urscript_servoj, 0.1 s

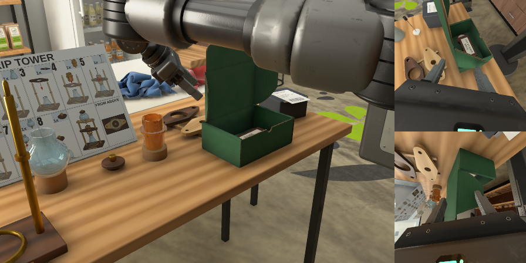R joints 96 28 -103 59 -69 54 6, 608 -178 184, -23 67 -71, -86 -49 -18, 67. L joints 95 19 -98 58 -67 49 14, 611 85 184, -25 -66 -71, -84 51 -18, 68. Torso joints 685. Base. Camera -74 674 476, 68 -60 -42, -66 -75 -1
servoj([1.6831, 0.4829, -1.7976, 1.0378, -1.2095, 0.9339, 0.1113]) # right
rq_move(100) # right
servoj([1.6512, 0.3275, -1.7155, 1.0166, -1.1642, 0.8506, 0.2384]) # left
rq_move(97) # left
set_torso([0.685])
set_base([0.000, 0.000, 0.0000])

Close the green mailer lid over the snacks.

servoj([1.6833, 0.4843, -1.7952, 1.0416, -1.2091, 0.9297, 0.1137]) # right
servoj([1.6520, 0.3265, -1.7190, 1.0131, -1.1650, 0.8568, 0.2347]) # left
set_base([0.000, 0.000, 0.0004])
